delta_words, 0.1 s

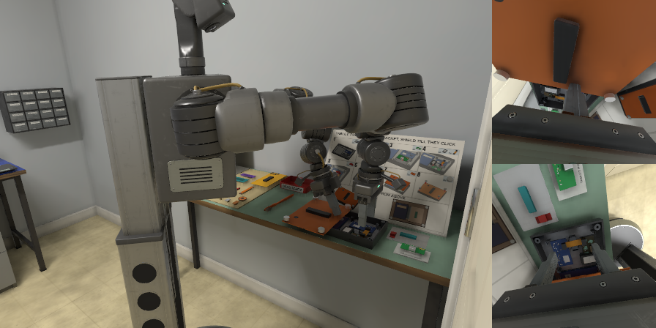R 348 437 814, 0 100 0, -64 0 -77, 65. L 282 455 895, 34 90 -28, 64 0 77, 0. Base. Camera 1299, -1 30 95, 100 4 0

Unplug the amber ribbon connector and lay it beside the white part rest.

R right 1 down 4 away 1 tipaway 0 L left 1 down 5 tipaway 0 open 1 B500500500
